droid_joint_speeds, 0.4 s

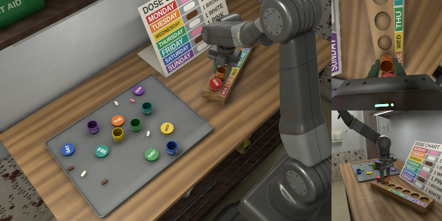R joints 14 41 84 0 55 -124, 540 -188 912, 0 0 -100, -94 -34 0, 38. Torso joints 451. Base. Camera 45 540 1856, 44 -39 -81, -68 -74 -2

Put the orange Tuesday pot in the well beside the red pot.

[-0.01, 0.00, 0.01, 0.00, -0.01, 0.01, 0.74, 0.000, 0.000, 0.000, 0.000]
